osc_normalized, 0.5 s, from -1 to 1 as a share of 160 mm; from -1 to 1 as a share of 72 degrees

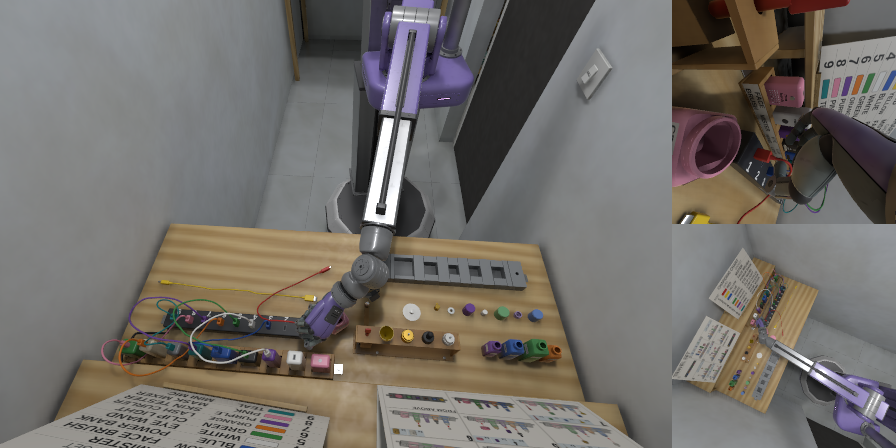R 804 -387 75, -25 -70 -67, 95 -32 -1, 12, tips 18 26 104, 17 70 105, 6 36 87, -9 32 79, -18 32 70. Base. Camera 1051 -312 891, -55 3 -83, 9 100 -2

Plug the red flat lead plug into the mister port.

[-0.296, 0.378, 0.163, 0.264, 0.003, 0.116, 0.74, 0.000, 0.000, 0.000, 0.000, 0.000, 0.000, 0.000, 0.000, 0.000, 0.000, 0.000, 0.000, 0.000, 0.000, 0.000, 0.000, 0.000, 0.000]
